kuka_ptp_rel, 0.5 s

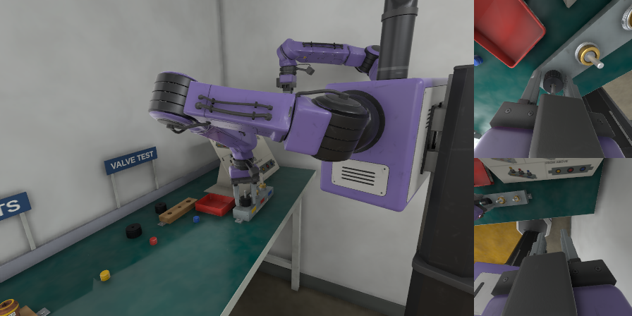R joints 138 43 66 100 -16 -117 67, 460 -181 348, 0 0 -100, 39 -92 0, 31. L joints 109 41 56 119 -67 -76 60, 412 137 54, 0 0 -100, -57 -82 0, 46. Torso joints 712. Base. Camera -122 651 419, 71 -65 -27, -68 -73 -5

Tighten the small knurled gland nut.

R: PTP_REL {A1 -0.02, A2 -0.07, A3 0.01, A4 0.02, A5 -0.02, A6 0.05, A7 0.04}
L: PTP_REL {A1 -0.51, A2 0.17, A3 0.49, A4 0.12, A5 -0.39, A6 -0.58, A7 2.12}
L: GRIP(25.3)
